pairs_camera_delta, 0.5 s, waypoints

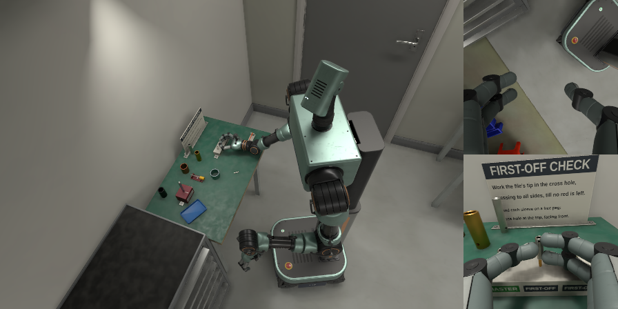R -70 -85 1882, -90 -18 39, 37 -78 50, 2, tips 0 -11 130, 12 8 131, -12 8 131. L 95 470 1383, 14 59 79, 79 -55 27, 59, tips 0 39 146, 12 -37 146, -12 -38 147. Base. Camera 1533, -12 -57 -81

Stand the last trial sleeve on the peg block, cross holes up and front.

R: position x=+1 y=+5 z=+7 grip=-2 thumb thumb_x=+0 thumb_y=+7 thumb_z=-4 index index_x=+0 index_y=-6 index_z=-3 middle middle_x=+0 middle_y=-5 middle_z=-2 | L: position x=+0 y=+0 z=+0 grip=+1 thumb thumb_x=+0 thumb_y=+0 thumb_z=+0 index index_x=+0 index_y=+0 index_z=+0 middle middle_x=+0 middle_y=+0 middle_z=+0 | base forward=+0 left=+0 turn_left=+0.0
